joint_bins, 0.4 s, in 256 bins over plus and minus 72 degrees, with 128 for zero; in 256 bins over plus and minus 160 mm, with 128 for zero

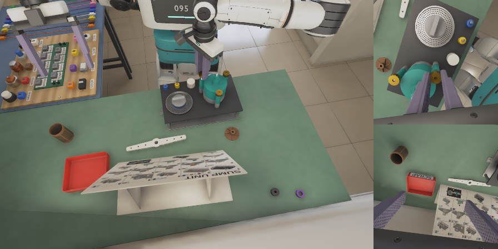R joints 151 75 -112 117 -72 91 -154, 418 -320 1124, 46 14 -88, -30 95 0, 128. L joints 113 31 -86 125 -65 91 50, 296 85 991, 0 0 -100, -71 -71 0, 22. Torso joints 303. Base. Camera 800 94 1572, -44 -7 -90, -9 100 -3

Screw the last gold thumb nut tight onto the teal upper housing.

128 128 128 128 128 128 128 255 126 128 126 129 125 126 129 24 128 128 128 128
